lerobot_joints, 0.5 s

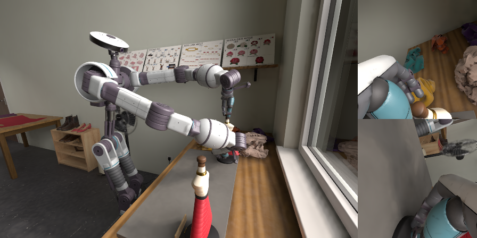R joints 79 24 -94 43 -40 83 11, 763 -92 853, 22 64 -74, -94 34 1, 0, tips 20 49 152, 26 65 155, 9 55 85. L joints 105 -3 -102 50 81 -115 144, 796 -57 1138, 0 0 -100, 10 -99 0, 40, tips 22 -28 154, 34 -89 155, 9 -89 154. Torso joints 554. Base. Camera 639 -1113 1378, -14 96 -25, 99 14 -4
{"right_j1.pos": 79.1, "right_j2.pos": 23.6, "right_j3.pos": -94.2, "right_j4.pos": 43.0, "right_j5.pos": -40.0, "right_j6.pos": 82.6, "right_j7.pos": 11.4, "right_grip.pos": 0, "right_thumb_x.pos": 19.7, "right_thumb_y.pos": 48.7, "right_thumb_z.pos": 151.7, "right_index_x.pos": 26.0, "right_index_y.pos": 64.8, "right_index_z.pos": 154.7, "right_middle_x.pos": 8.9, "right_middle_y.pos": 54.7, "right_middle_z.pos": 84.9, "left_j1.pos": 105.2, "left_j2.pos": -3.1, "left_j3.pos": -102.3, "left_j4.pos": 50.2, "left_j5.pos": 81.5, "left_j6.pos": -114.7, "left_j7.pos": 144.4, "left_grip.pos": 34, "left_thumb_x.pos": 21.6, "left_thumb_y.pos": -28.1, "left_thumb_z.pos": 153.6, "left_index_x.pos": 34.2, "left_index_y.pos": -88.5, "left_index_z.pos": 154.6, "left_middle_x.pos": 9.5, "left_middle_y.pos": -88.5, "left_middle_z.pos": 154.3, "t1.pos": 554.4, "forward.pos": 0.0, "left.pos": 0.0, "turn_left.pos": 0.0}

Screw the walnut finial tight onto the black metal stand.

{"right_j1.pos": 78.9, "right_j2.pos": 23.0, "right_j3.pos": -94.5, "right_j4.pos": 42.2, "right_j5.pos": -40.4, "right_j6.pos": 82.5, "right_j7.pos": 11.1, "right_grip.pos": 0, "right_thumb_x.pos": 20.6, "right_thumb_y.pos": 51.4, "right_thumb_z.pos": 151.8, "right_index_x.pos": 27.2, "right_index_y.pos": 64.5, "right_index_z.pos": 154.5, "right_middle_x.pos": 8.9, "right_middle_y.pos": 54.7, "right_middle_z.pos": 84.4, "left_j1.pos": 105.3, "left_j2.pos": -3.5, "left_j3.pos": -102.3, "left_j4.pos": 49.5, "left_j5.pos": 81.3, "left_j6.pos": -114.6, "left_j7.pos": 144.1, "left_grip.pos": 24, "left_thumb_x.pos": 21.6, "left_thumb_y.pos": -34.1, "left_thumb_z.pos": 153.5, "left_index_x.pos": 33.2, "left_index_y.pos": -83.5, "left_index_z.pos": 154.6, "left_middle_x.pos": 9.4, "left_middle_y.pos": -83.5, "left_middle_z.pos": 154.3, "t1.pos": 553.4, "forward.pos": 0.0, "left.pos": 0.2, "turn_left.pos": 0.0}
